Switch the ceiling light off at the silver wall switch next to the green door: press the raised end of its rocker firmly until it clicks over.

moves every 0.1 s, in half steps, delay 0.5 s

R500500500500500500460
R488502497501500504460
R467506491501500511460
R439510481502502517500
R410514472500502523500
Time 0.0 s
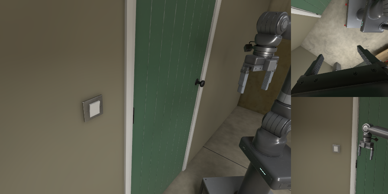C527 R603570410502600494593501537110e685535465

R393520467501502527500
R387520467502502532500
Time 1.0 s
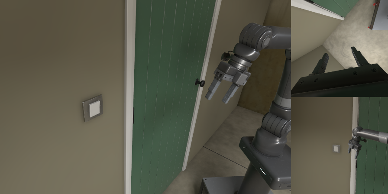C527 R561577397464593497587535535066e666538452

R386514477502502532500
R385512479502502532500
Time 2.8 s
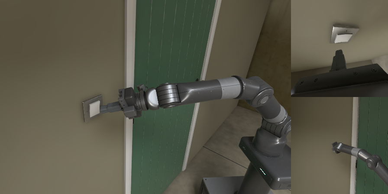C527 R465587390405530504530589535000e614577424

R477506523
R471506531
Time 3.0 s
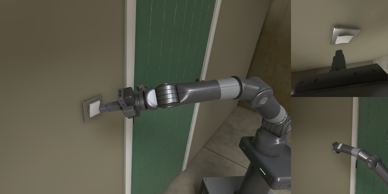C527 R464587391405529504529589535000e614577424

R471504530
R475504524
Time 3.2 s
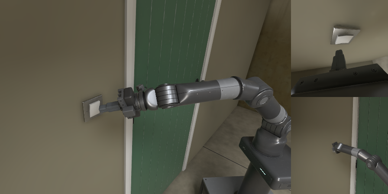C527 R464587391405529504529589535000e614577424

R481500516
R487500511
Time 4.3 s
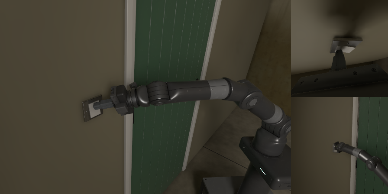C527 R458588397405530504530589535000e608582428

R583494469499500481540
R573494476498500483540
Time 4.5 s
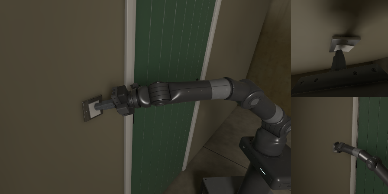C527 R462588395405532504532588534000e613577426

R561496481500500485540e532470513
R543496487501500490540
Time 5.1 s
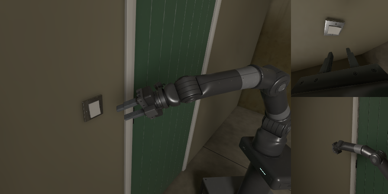C527 R487587385413548503547582533052e629561426

hold
hold
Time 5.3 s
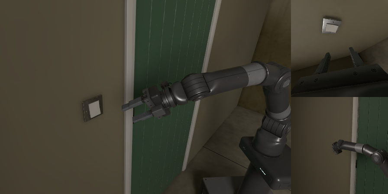C527 R491586384414551504549580534070e631560427

hold
hold
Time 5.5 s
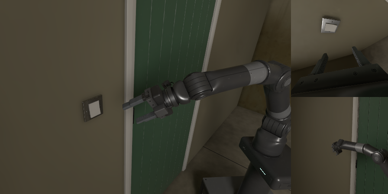C527 R492586383415552504550580534088e631560427

hold
hold
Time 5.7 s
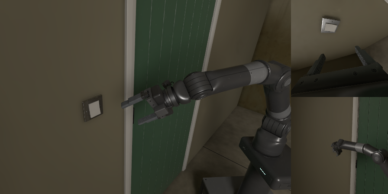C527 R492586383415552504550580534106e631560427

hold
hold
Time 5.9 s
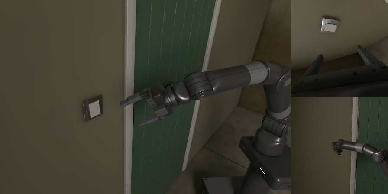C527 R492586383415552504550580534110e631560427

hold
hold
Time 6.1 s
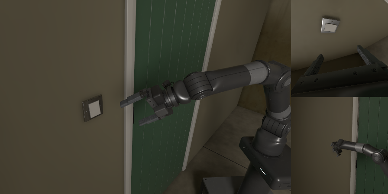C527 R492586383415552504550580534110e631560427

hold
hold
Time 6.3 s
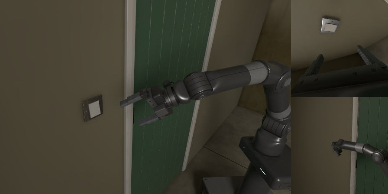C527 R492586383415552504550580534110e631560427

hold
hold
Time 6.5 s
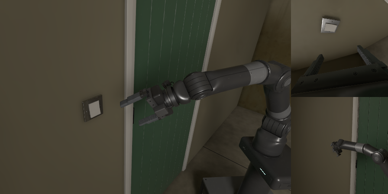C527 R492586383415552504550580534110e631560427

done
